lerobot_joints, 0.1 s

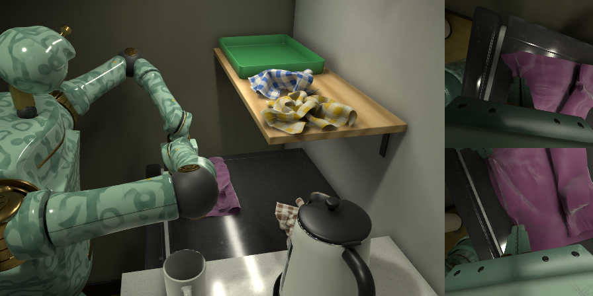R joints 107 4 -107 100 -112 65 1, 421 108 16, 6 31 -95, 98 -19 1, 2. L joints 122 50 -127 123 113 -92 10, 423 273 15, 0 21 -98, 100 3 0, 2. Torso joints 249. Base. Camera 348 -768 679, 18 86 -48, 98 -21 -1
{"right_j1.pos": 106.6, "right_j2.pos": 3.5, "right_j3.pos": -106.6, "right_j4.pos": 100.0, "right_j5.pos": -112.0, "right_j6.pos": 65.3, "right_j7.pos": 1.1, "right_grip.pos": 2, "left_j1.pos": 122.3, "left_j2.pos": 49.7, "left_j3.pos": -126.9, "left_j4.pos": 123.4, "left_j5.pos": 113.0, "left_j6.pos": -91.7, "left_j7.pos": 9.9, "left_grip.pos": 2, "t1.pos": 249.2, "forward.pos": 0.0, "left.pos": 0.0, "turn_left.pos": 0.0}

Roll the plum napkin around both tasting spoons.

{"right_j1.pos": 106.9, "right_j2.pos": 3.5, "right_j3.pos": -106.4, "right_j4.pos": 99.9, "right_j5.pos": -111.6, "right_j6.pos": 65.6, "right_j7.pos": 0.7, "right_grip.pos": 0, "left_j1.pos": 122.6, "left_j2.pos": 49.8, "left_j3.pos": -126.9, "left_j4.pos": 123.3, "left_j5.pos": 113.4, "left_j6.pos": -91.9, "left_j7.pos": 9.7, "left_grip.pos": 4, "t1.pos": 248.9, "forward.pos": 0.2, "left.pos": 0.0, "turn_left.pos": 0.0}
